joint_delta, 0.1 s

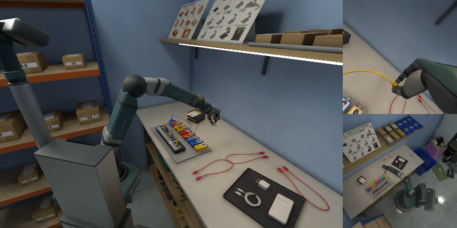R joints 46 21 98 14 4, 515 -440 216, 15 -10 -98, 65 -74 18, 1, tips 15 35 124, 17 57 126, 6 44 63. Torso joints 603. Base. Camera -438 -438 742, 86 25 -45, 26 -96 -3

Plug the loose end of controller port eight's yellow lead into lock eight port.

R503421562510583499t504517495i502484494m500501500
